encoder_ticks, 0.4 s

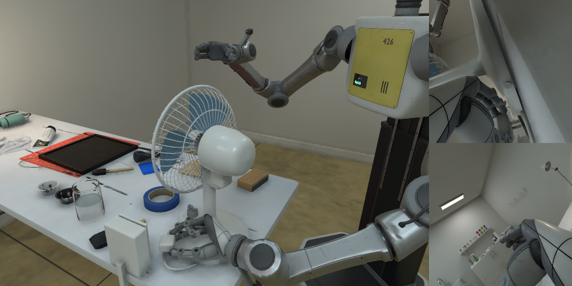R joints 14 44 9 119 -102 39 -119, 575 -214 430, 30 95 -9, 94 -28 19, 104, tips 9 -10 133, 25 112 135, 7 113 135, -11 113 131. L joints 34 35 -49 53 -10 38 -20, 789 212 45, 94 -26 -24, 23 96 -14, 35, tips 14 -25 134, 26 -74 135, 7 -78 135, -11 -47 60. Torso joints 703. Camera 839 778 539, -23 -89 -39, -97 25 -1
2211,2553,2154,3397,886,2488,689,104,9,-10,133,25,112,135,7,113,135,-11,113,131,2434,2448,1495,2656,1936,2483,1826,35,14,-25,134,26,-74,135,7,-78,135,-11,-47,60,703

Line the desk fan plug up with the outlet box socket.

2211,2553,2154,3398,886,2488,690,104,9,-10,133,25,112,135,7,113,135,-11,113,131,2507,2473,1419,2604,1869,2572,1780,20,16,-52,126,24,-61,132,7,-66,131,-11,-46,60,703
